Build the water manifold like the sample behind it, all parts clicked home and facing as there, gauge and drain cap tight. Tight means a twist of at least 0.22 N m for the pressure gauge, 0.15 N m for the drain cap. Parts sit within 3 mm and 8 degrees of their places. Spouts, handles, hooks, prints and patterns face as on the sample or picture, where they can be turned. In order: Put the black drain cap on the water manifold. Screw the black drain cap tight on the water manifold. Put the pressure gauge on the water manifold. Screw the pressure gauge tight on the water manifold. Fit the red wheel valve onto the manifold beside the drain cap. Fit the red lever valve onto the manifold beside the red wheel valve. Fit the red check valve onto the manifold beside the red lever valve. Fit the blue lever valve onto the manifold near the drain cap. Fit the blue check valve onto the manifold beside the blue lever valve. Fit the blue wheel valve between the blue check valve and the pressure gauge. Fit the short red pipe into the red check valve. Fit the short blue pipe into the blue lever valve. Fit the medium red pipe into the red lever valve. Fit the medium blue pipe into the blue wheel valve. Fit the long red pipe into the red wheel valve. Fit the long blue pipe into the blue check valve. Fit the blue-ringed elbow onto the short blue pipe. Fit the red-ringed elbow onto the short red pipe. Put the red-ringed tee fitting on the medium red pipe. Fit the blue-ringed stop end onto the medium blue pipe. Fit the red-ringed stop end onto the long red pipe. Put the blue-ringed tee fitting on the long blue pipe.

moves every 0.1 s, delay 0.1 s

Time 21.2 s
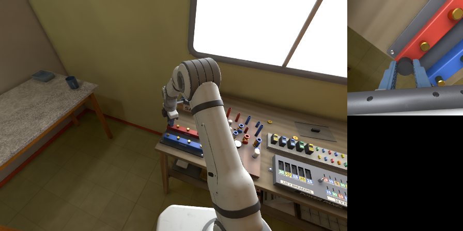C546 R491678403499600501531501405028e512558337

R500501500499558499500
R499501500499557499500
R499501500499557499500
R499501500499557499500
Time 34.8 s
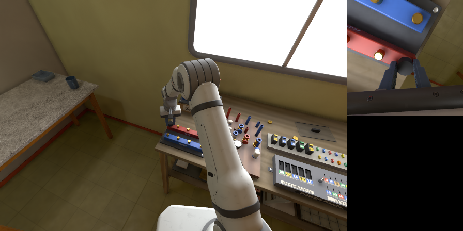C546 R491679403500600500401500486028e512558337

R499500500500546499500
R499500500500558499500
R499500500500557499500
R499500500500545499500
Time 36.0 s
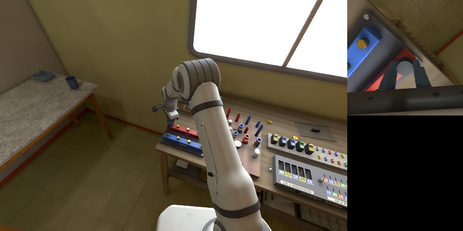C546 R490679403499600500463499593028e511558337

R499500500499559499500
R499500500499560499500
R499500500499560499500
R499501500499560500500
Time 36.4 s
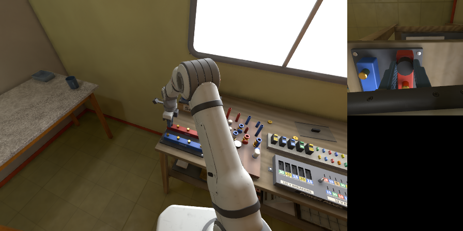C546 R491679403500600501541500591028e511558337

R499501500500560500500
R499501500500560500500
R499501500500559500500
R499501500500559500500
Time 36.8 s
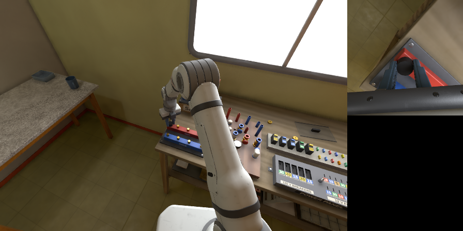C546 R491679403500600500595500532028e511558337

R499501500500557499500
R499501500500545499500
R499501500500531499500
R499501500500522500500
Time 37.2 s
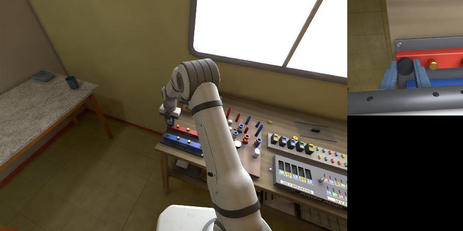C546 R490679403500600500591500460028e511558337

R499501500500520500500
R499501500500520499500
R499501500500522499500
R499501500500534499500
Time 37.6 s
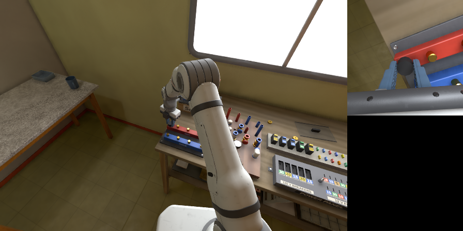C546 R490679403500600500576500435028e511558337

R499501500499547499500
R499501500499548499500
R499501500499541499500
R499501500499536499500
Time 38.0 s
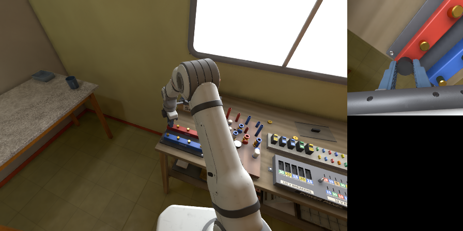C546 R490679403500600500530501405028e511558337

R499501500499534500500
R499501500499526500500
R499501500499518500500
R499501500499513500500
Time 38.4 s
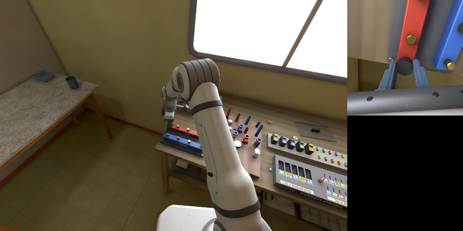C546 R491679403500600500486500401028e511558337

R499501500499512500500
R499501500499511500500
R499501500499513500500
R499501500499520500500
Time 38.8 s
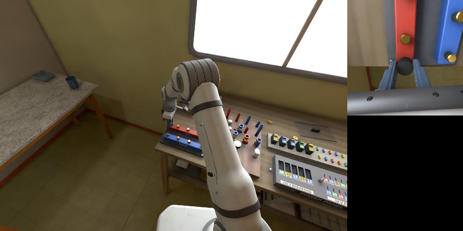C546 R491679403500600500469500405028e511558337

R499501500499529500500
R499501500500534500500
R499501500500535500500
R499501500500535500500
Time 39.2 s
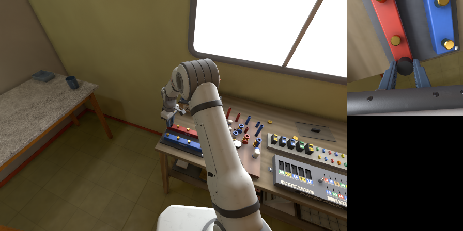C546 R491679403501600500438501422028e511558337

R500500500500500500500
hold
hold
hold
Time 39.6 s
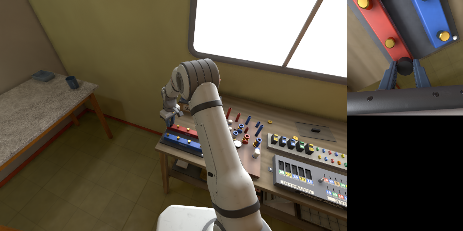C546 R491679403500600500429501430028e511558337

hold
R500500500500501500500
R500500500500509500500
R500500500500517500500
R500500500500515500500
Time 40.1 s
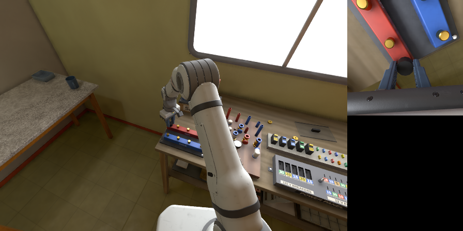C546 R491679403500600500424500435028e511558337

hold
hold
hold
R500500500500503500500
R500500500500506500500
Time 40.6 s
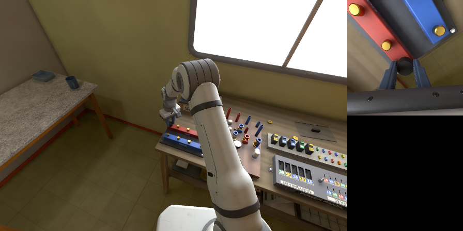C546 R491679403500600500418500442028e511558337

hold
hold
hold
R500500500500503500500
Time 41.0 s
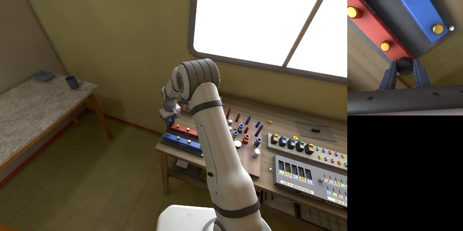C546 R491679403500600500416500446028e511558337

R500500500500506500500
hold
hold
hold
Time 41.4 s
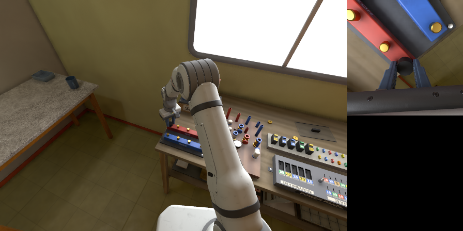C546 R491679403500600500413500450028e511558337

R500500500500501500510
R500500500500501500507
hold
hold
R500500500500490500500
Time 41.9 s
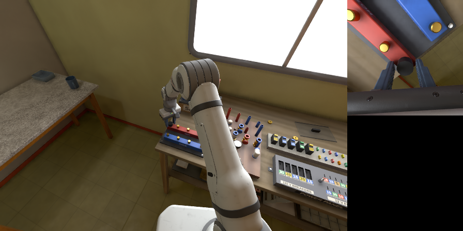C546 R491679403500600500413500451036e511558337

R500500500500471500500
R500500500500456500500
R500499499500451500500
R500499499500450500500
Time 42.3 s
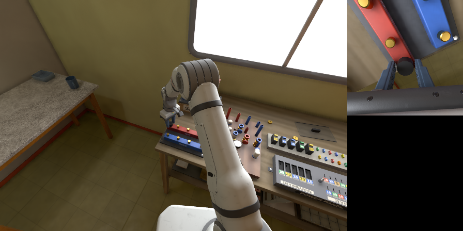C546 R491679403501600500434500425035e511558337

R500500500499450500500
R500500500499460500500
R500500500500478501500
hold
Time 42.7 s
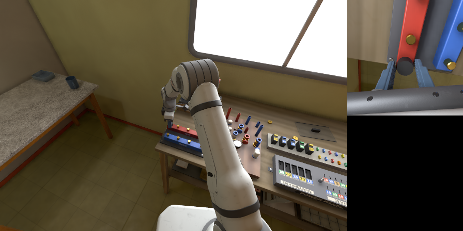C546 R491679403501600500493500400035e511559337

R500500500500500500500
R500500500500501500465
hold
R500499500500500500500
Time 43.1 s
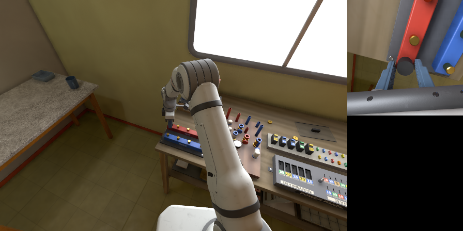C546 R491680403500600500499500400035e511558337

hold
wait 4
R500499500500503500500
R500499500500505500500
hold
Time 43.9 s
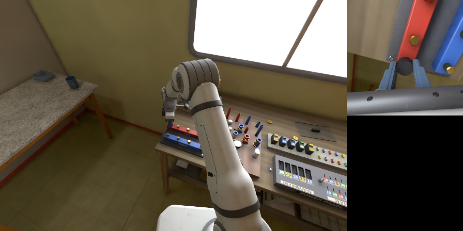C546 R491679403500600501499501400027e511558337

hold
hold
hold
R500499500500504500510
hold
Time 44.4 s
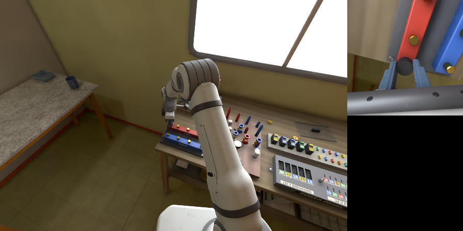C546 R491679403500600500497500400027e511558337

hold
hold
R500499500500501500518
R500489499
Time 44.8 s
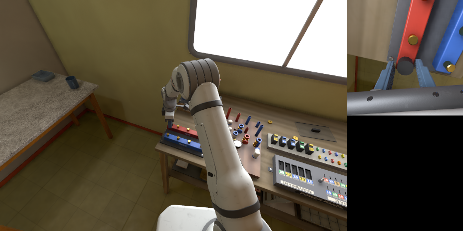C546 R491679403500600500494500400042e511558337

R504477498500501500500
R518469492500504500500
R535469486500507500500
R547476481499508500500
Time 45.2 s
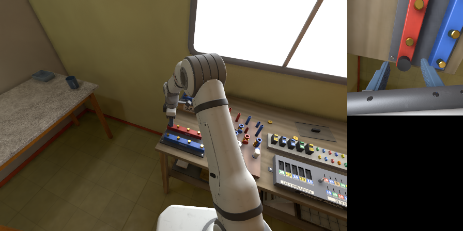C546 R495670401500600501491501400055e514553333

R553483478499508500500
R555491477499508500500
R556493477500509500500
R556495477500509500500
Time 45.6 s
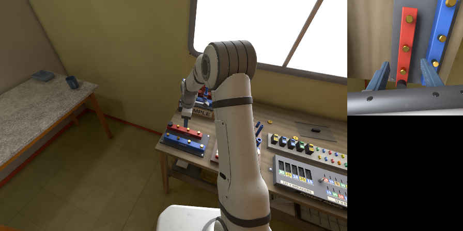C546 R516664393500600500479500402055e525543326

R555494478500508499500
R555495478500508499500
R555495477500508500500
R556495477500509500500
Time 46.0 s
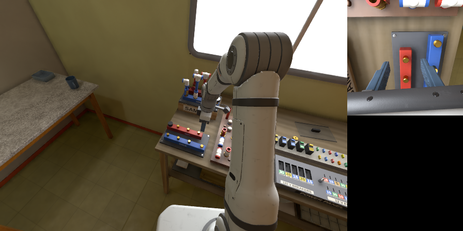C546 R539662384500600501468500405055e536536320

R556495477499508500500
R556496478499508499500
R555498478500508499500
R554503478500509499500
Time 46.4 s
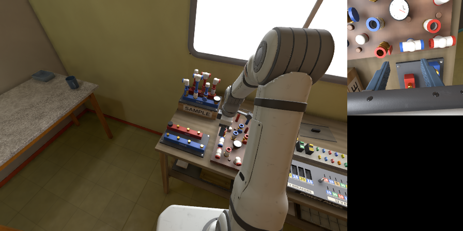C546 R561660375500600500457500410055e547533314

R551509479500508500500
R538517485500506500500
R523520491500504500500
R509514496
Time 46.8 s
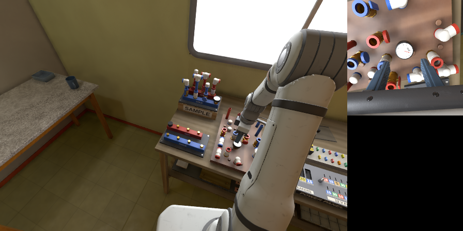C546 R579665368499600501448500414055e557533312

R503505499500501499500
hold
hold
hold
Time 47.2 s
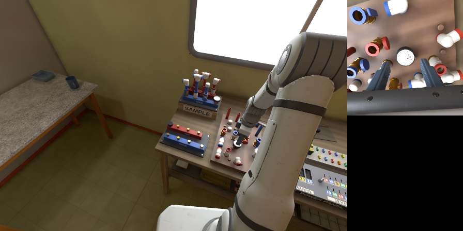C546 R581667367500600500447500415055e559535314

R500506500
R500513499
R499522499
R500526500
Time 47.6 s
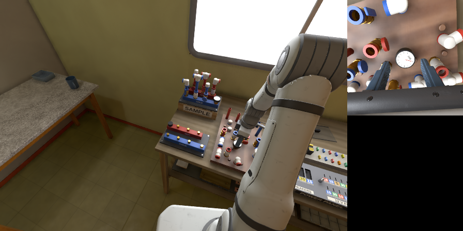C546 R581671367500600500447500415055e560536315

R500524500
R500518500
hold
R499503499
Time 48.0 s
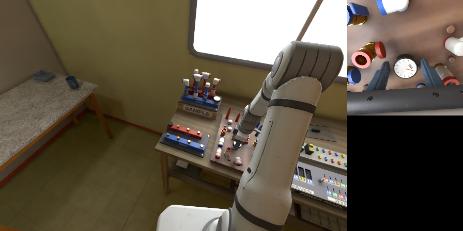C546 R581680367500600500447500415055e562541321

hold
R500500500500500500460
R501499500500500500460
R500499500500500500460
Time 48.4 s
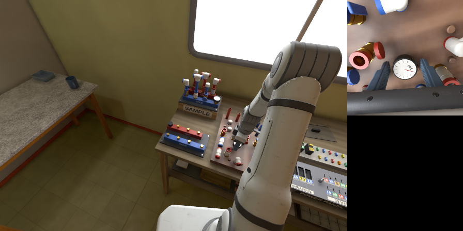C546 R580680367500600500447500415050e562542321

R500500500500500500460
R500500500500500500490
R500500500500500500490
R500500500500500500490
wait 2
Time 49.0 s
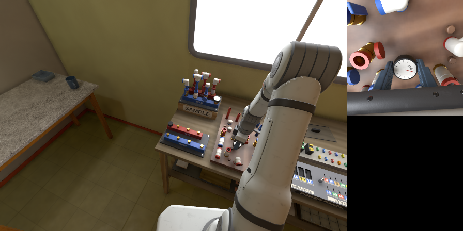C546 R581680367500600500447500415041e562542321

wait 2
R500491500
R500483500500496500500
R498478500500479500500
R494480499500460500500
R490483500500450500500
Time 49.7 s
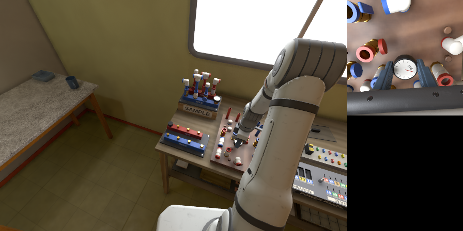C546 R580675367500600500456500410041e561539318

R487486499500448501500
R484489499499447501500
R483492499500447500500
R482493499500447500500
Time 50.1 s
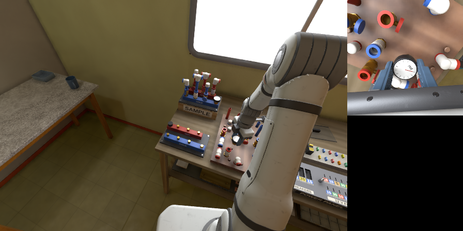C546 R575669367500600500526500403041e557535315

R481494499500447500500
R481495499500447501500
R481497499500447501500
R481497499500447501500
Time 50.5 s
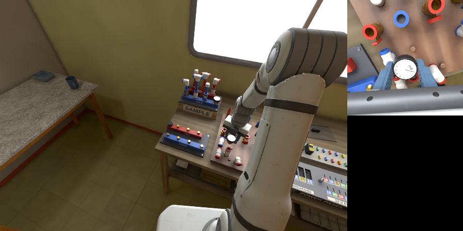C546 R568666366500600500584500446041e552533313

R481497499500447500500
R480498499500447500500
R480498498500447500500
R481499499500447501500
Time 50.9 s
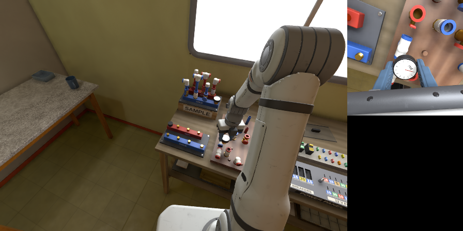C546 R560666366500600500599500516041e548532312

R481498499500447501500
R481499499500447501500
R480499499500447500500
R481499499500447500500
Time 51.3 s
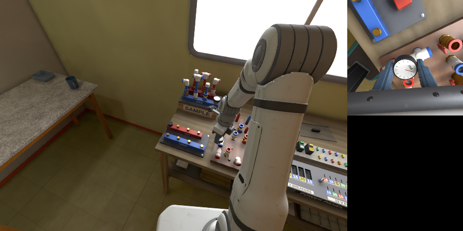C546 R552665366500600500562500578041e544531312

R481499499500447501500
R481499499500447501500
R481500499501447501500
R480501499501447501500
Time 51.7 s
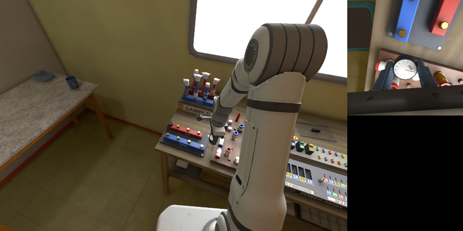C546 R544665365500600499493501600041e540530312

R481503499500448500500
R481505499500447500500
R483507499500449501500
R487510499500458501500
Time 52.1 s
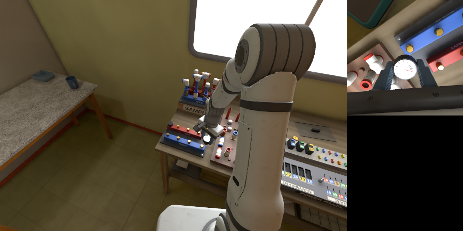C546 R537666365500600500428500570041e536531312

R492512499500469500500
R496509500500483500500
hold
hold
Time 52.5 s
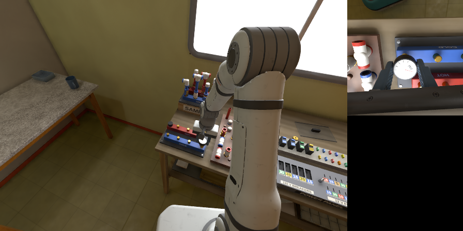C546 R533671364500600500405500530041e534533315

R500499499500500500500
R500500499
R501500500
R502500501
R502501501
